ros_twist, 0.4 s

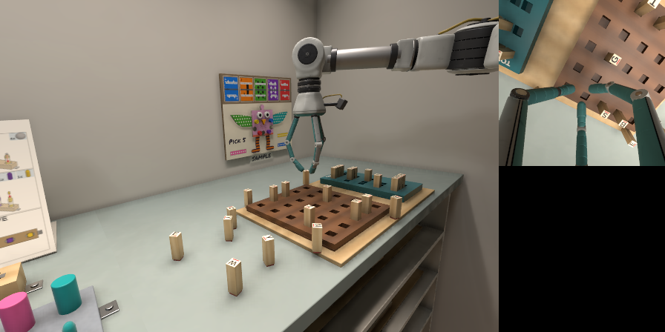R 631 -189 94, -1 1 -100, -9 100 1, 25, tips 0 -19 199, 17 10 199, -17 9 199. Base. Camera 183 303 258, 81 -53 -23, -56 -83 -5

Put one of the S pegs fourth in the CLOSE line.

twist: {linear: {x: 0.030, y: 0.108, z: -0.018}, angular: {x: -0.02, y: 0.00, z: -0.02}}
gripper: {position: 0.025}
thumb: {thumb_x: 0.000, thumb_y: 0.000, thumb_z: 0.000}
index: {index_x: 0.000, index_y: 0.000, index_z: 0.000}
middle: {middle_x: 0.000, middle_y: 0.000, middle_z: 0.000}
cmd_vel: {linear: {x: 0.000, y: 0.000}, angular: {z: 0.000}}
